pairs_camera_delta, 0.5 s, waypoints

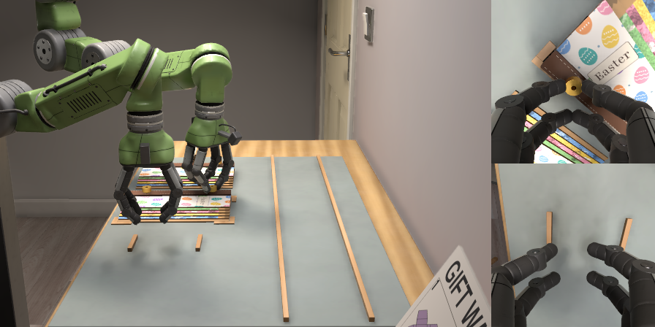R -166 85 1094, 1 96 30, 100 -4 8, 32, tips 18 -24 147, 18 23 146, -18 23 146, -18 -23 146. L -83 40 1347, -5 93 37, -72 22 -66, 14, tips 19 15 146, 18 -15 146, -18 -7 143, -18 6 143. Base. Camera 1289, -1 -95 -30

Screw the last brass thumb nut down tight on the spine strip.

R: position x=+0 y=+0 z=+0 rotation rx=-0.1 ry=+0.0 rz=+0.0 grip=-1 thumb thumb_x=+0 thumb_y=+0 thumb_z=+0 index index_x=+0 index_y=+0 index_z=+0 middle middle_x=+0 middle_y=+0 middle_z=+0 ring ring_x=+0 ring_y=+0 ring_z=+0 | L: position x=-2 y=+0 z=-2 rotation rx=+0.0 ry=-6.9 rz=-2.1 grip=-1 thumb thumb_x=+0 thumb_y=+1 thumb_z=+0 index index_x=+0 index_y=-1 index_z=+0 middle middle_x=+0 middle_y=-1 middle_z=+0 ring ring_x=+0 ring_y=+1 ring_z=+0 | base forward=+0 left=+0 turn_left=+0.0
